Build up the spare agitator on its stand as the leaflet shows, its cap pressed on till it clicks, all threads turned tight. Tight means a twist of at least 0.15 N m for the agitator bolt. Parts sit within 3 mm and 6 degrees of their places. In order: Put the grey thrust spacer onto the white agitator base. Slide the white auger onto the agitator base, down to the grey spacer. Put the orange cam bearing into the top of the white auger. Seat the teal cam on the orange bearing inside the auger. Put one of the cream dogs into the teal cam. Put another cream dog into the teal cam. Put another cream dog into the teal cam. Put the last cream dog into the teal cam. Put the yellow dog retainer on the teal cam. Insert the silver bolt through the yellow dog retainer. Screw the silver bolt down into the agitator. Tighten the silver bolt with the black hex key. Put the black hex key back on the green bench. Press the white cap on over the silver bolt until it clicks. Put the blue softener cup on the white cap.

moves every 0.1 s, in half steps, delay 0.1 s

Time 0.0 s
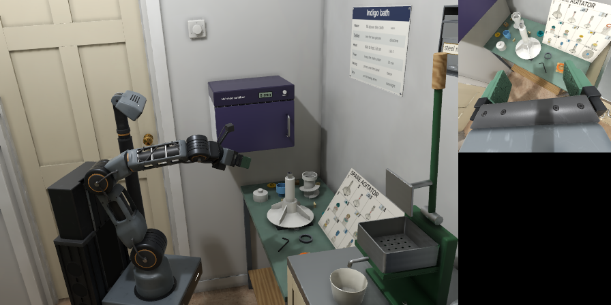C521 R496625561564549559569495428094e383621535

hold
R499488498500498497500
R498470494501496492500
R496442488501494484500
R493418483502490476500
R490402480503490473500
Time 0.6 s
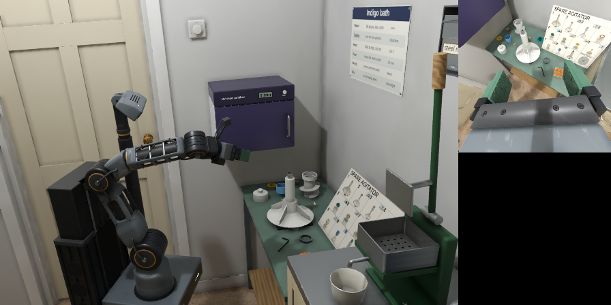C521 R495617560566543561571490431094e383621536

R489394478503490470500
R489392478504490468500
R489390478504490468500
R488392477503490466500
R486392478504492465500
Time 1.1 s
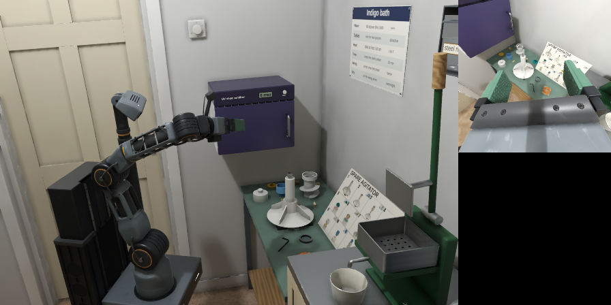C521 R493588554569523569572472437094e388620540

R482396478506494464500
R479402481506496464500
R476408480506498464500
R473414483507500463500
R473418483507502463500
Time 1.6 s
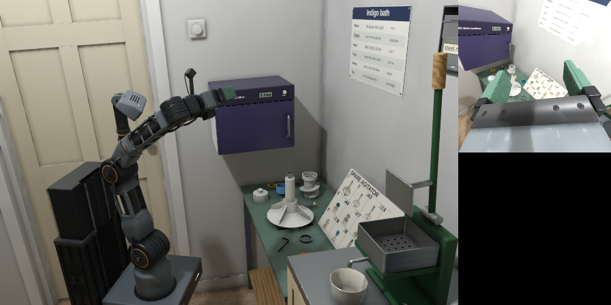C521 R487562548570497572562452438094e395618542

R472422486507504463500
R472428486509504464500
R472432486507504465500
R476444488506504471500
R484460492506504481500
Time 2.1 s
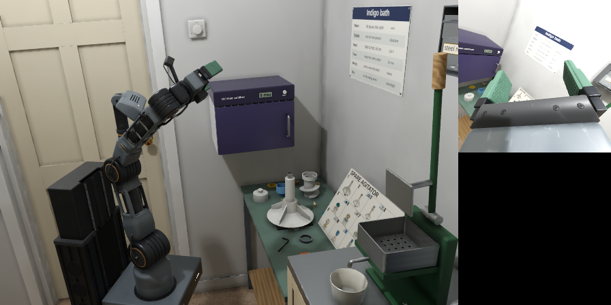C521 R479543544567471569542438433094e397618543

R492478496505502489500
R498492497
hold
R500500500
hold
B500500502
B500500507
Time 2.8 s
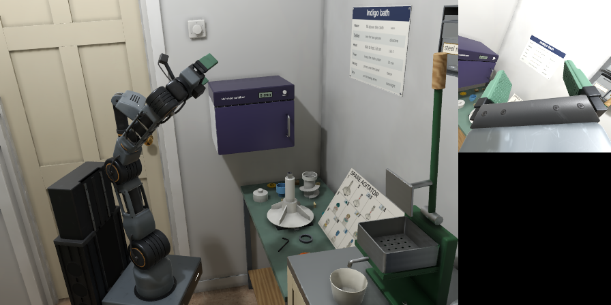C521 R478539543565464567537438431094e398618543

B500500515
B500500523
B500500531
B500500538
B500500544
